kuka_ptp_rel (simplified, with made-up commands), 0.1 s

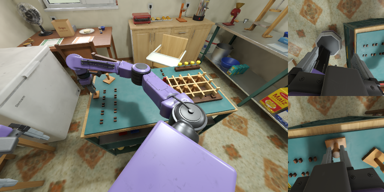R joints 86 27 100 60 -58 -117 20, 640 -197 73, 1 0 -100, 78 -62 1, 22. L joints 159 33 52 116 -9 -95 115, 370 111 251, 0 0 -100, 48 -88 0, 94. Torso joints 670. Base. Head -52 52. Camera 96 -60 560, 38 -49 -78, -79 -61 0

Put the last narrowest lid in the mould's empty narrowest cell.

R: PTP_REL {A1 1.96, A2 0.10, A3 -0.11, A4 0.09, A5 2.42, A6 -2.34, A7 1.40}
R: GRIP(0.6)
L: PTP_REL {A1 0.03, A2 0.02, A3 0.00, A4 0.05, A5 -0.01, A6 0.02, A7 0.02}
